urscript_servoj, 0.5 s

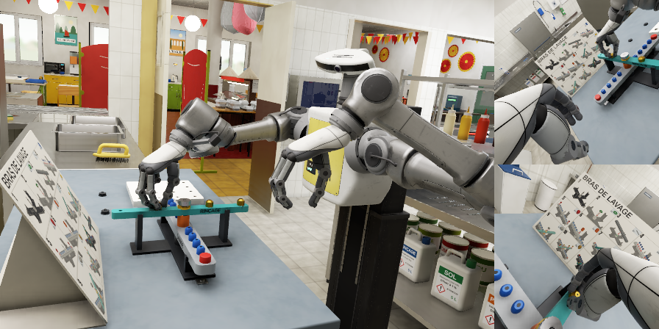R joints 79 13 -57 90 43 -91 64, 673 156 120, 0 0 -100, 95 30 0, 8, tips 17 38 133, 25 58 134, 7 65 136, -11 47 60. L joints 2 86 32 130 92 -85 26, 467 452 220, 0 0 -100, -97 26 0, 36, tips 14 -24 134, 25 -77 135, 7 -77 135, -11 -77 131. Torso joints 648. Base. Camera 842 1063 440, -38 -90 -23, -92 37 9
servoj([1.3810, 0.2306, -0.9887, 1.5635, 0.7579, -1.5820, 1.1182]) # right
rq_move(236) # right
set_thumb([0.017, 0.038, 0.133]) # right
set_index([0.025, 0.058, 0.134]) # right
set_middle([0.007, 0.065, 0.136]) # right
set_ring([-0.011, 0.047, 0.060]) # right
servoj([0.0322, 1.4979, 0.5559, 2.2771, 1.6123, -1.4844, 0.4580]) # left
rq_move(166) # left
set_thumb([0.014, -0.024, 0.134]) # left
set_index([0.025, -0.077, 0.135]) # left
set_middle([0.007, -0.077, 0.135]) # left
set_ring([-0.011, -0.077, 0.131]) # left
set_torso([0.648])
set_base([0.000, 0.000, 0.0000])

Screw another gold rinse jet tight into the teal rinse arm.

servoj([1.4009, 0.2173, -1.0160, 1.5506, 0.7413, -1.6379, 1.2414]) # right
rq_move(255) # right
set_thumb([0.019, 0.067, 0.122]) # right
set_index([0.023, 0.050, 0.131]) # right
set_middle([0.006, 0.044, 0.126]) # right
servoj([0.0310, 1.4966, 0.5552, 2.2804, 1.6098, -1.4834, 0.4598]) # left
rq_move(165) # left
set_thumb([0.014, -0.024, 0.133]) # left
set_middle([0.007, -0.076, 0.135]) # left
set_ring([-0.011, -0.077, 0.132]) # left
set_torso([0.649])
set_base([0.000, 0.000, -0.0002])
